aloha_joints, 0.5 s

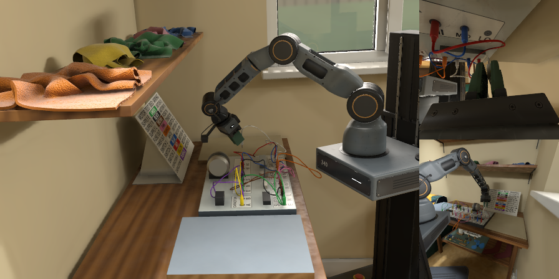R joints 41 49 82 156 -74 -35, 362 -361 126, -55 -5 -84, 9 -100 -1, 10. Torso joints 498. Base. Camera 1025 1190 676, -32 -90 -31, -93 35 -6
[0.717, 0.857, 1.438, 2.721, -1.297, -0.603, 0.10, 0.498, 0.000, 0.000, 0.000]

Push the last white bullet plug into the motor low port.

[0.717, 0.926, 1.422, 2.713, -1.256, -0.586, 0.00, 0.498, 0.000, 0.000, 0.000]
